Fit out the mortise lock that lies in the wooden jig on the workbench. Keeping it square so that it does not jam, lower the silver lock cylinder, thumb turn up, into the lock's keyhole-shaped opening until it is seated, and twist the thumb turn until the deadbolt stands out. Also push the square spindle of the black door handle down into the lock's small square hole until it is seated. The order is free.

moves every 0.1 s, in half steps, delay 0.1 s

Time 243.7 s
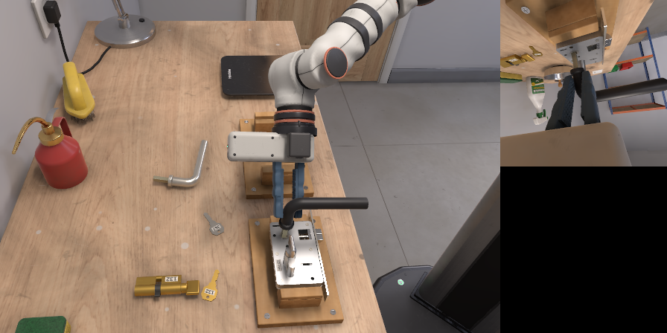C547 R521628343501567425600505506017e573567422

R504500501
R504500501
R506500502
hold
R506500502
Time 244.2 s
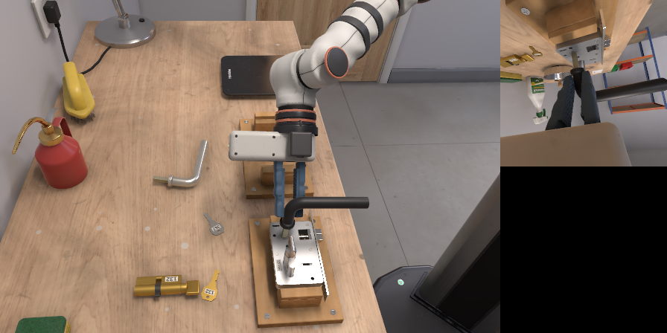C547 R521628343501566425600506506017e573566423

R504500501
R502500501502500499500
R501500498
R501502498503500497500
R499504496503500497500
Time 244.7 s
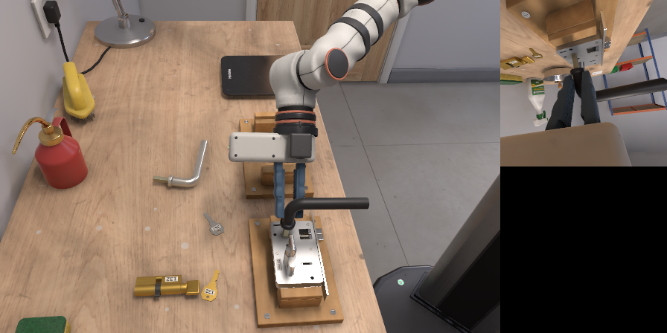C547 R521628343502568426600504506017e573567422

R499506496505500497500
R501508496
R501508498
R502510499
R502508499
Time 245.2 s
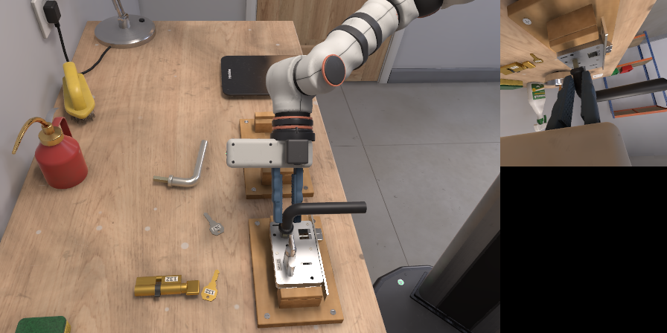C547 R521631343503570428600502506017e574571419

R501508498
R502508499
R502508499
R502510499
R502510499501500498500
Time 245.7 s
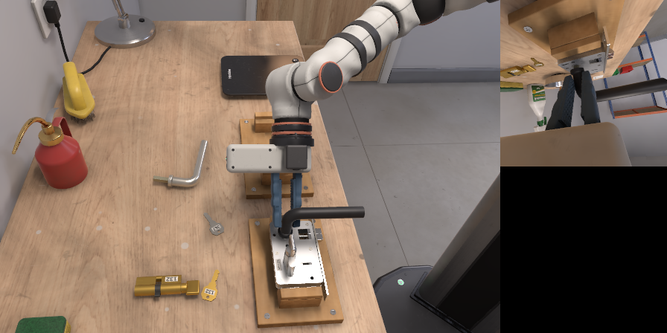C547 R521634343503570428600503506017e575573418

R502508499
R502504499
hold
hold
R501498498500500500500
hold
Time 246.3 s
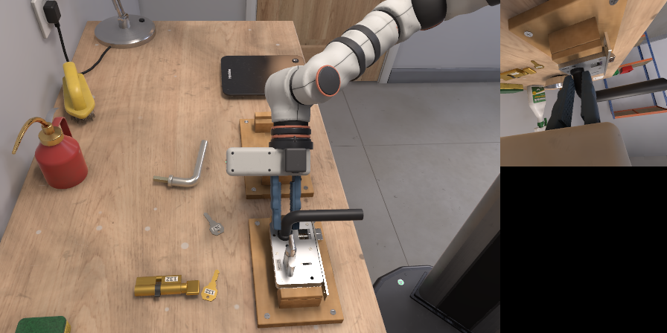C547 R521635343503569428600502506017e575575416

hold
hold
R502500499500500500516
hold
hold
hold
